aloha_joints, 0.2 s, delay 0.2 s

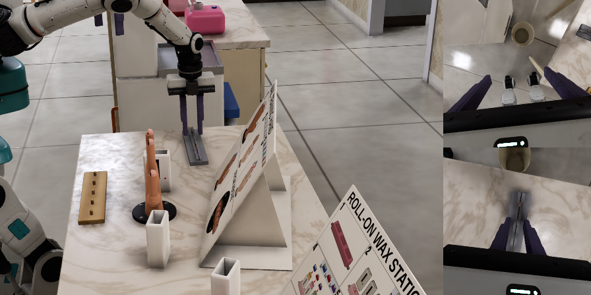R joints -59 139 24 87 -58 51 -42, 496 -373 40, 1 -1 -100, 89 -45 1, 31. L joints 116 10 -94 81 115 -94 72, 441 -4 276, 0 0 -100, 0 -100 0, 128. Torso joints 346. Base. Camera -471 -1866 802, 53 74 -42, 81 -59 -1
[2.020, 0.168, -1.641, 1.416, 2.007, -1.646, 1.250, 1.00, -1.026, 2.420, 0.414, 1.526, -1.013, 0.890, -0.738, 0.24, 0.346, 0.000, 0.000, 0.000]

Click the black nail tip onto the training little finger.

[2.019, 0.168, -1.641, 1.415, 2.007, -1.646, 1.250, 1.00, -1.028, 2.419, 0.413, 1.526, -1.015, 0.885, -0.737, 0.00, 0.346, 0.000, 0.000, 0.000]
